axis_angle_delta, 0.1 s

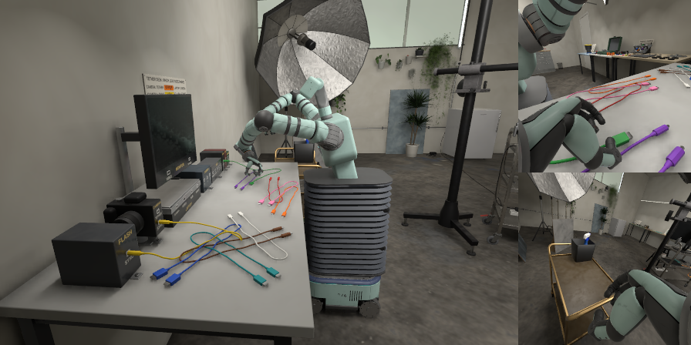R 439 -408 142, 28 -41 -87, -82 -57 0, 14, tips 14 21 91, 14 58 92, 5 36 62. L 473 248 34, 15 65 -75, 97 -22 0, 15, tips 14 -20 90, 15 -59 92, 5 -37 62. Base. Camera 285 1538 423, 12 -96 -27, -99 -11 -2

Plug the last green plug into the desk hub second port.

right position: 0.0 0.0 0.0; rotation: -0.89 0.44 -0.09 0.1; gripper: 1.4; thumb: 0.0 0.0 0.0; index: 0.0 0.0 0.0; middle: 0.0 0.0 0.0
left position: 0.3 1.5 -1.6; gripper: 1.5; thumb: 0.0 0.0 0.0; index: 0.0 0.0 0.0; middle: 0.0 0.0 -0.1
